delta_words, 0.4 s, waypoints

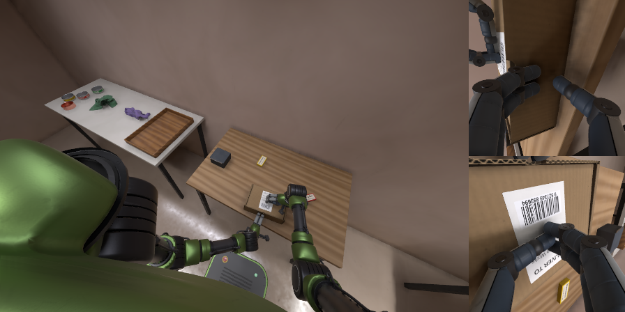R 206 914 346, -62 74 26, -69 -67 27, 0, tips 0 1 142, 12 5 147, -12 5 146. L 151 964 261, 42 46 78, -17 89 -43, 15, tips 0 16 146, 12 -16 147, -12 -15 146. Base. Camera 1007, 0 80 60, 100 0 0

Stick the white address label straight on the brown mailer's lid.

R left 17 down 4 near 44 tipaway 0t500499500i500495498m500496498 L right 0 open 1t500500500i500500500m500500500
